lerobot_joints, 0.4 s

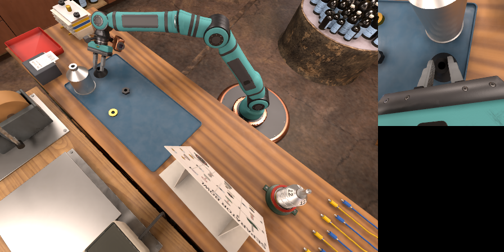R joints 38 35 63 41 75 95, 902 -484 44, 50 41 -76, 62 -78 -1, 29. Base. Camera 961 377 874, -31 -35 -88, -84 53 8
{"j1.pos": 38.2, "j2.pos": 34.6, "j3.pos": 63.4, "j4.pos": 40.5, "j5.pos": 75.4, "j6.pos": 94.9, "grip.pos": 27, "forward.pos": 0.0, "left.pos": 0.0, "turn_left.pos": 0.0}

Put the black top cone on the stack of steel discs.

{"j1.pos": 37.5, "j2.pos": 32.2, "j3.pos": 62.4, "j4.pos": 40.1, "j5.pos": 77.8, "j6.pos": 96.7, "grip.pos": 17, "forward.pos": 0.0, "left.pos": -0.1, "turn_left.pos": 0.0}
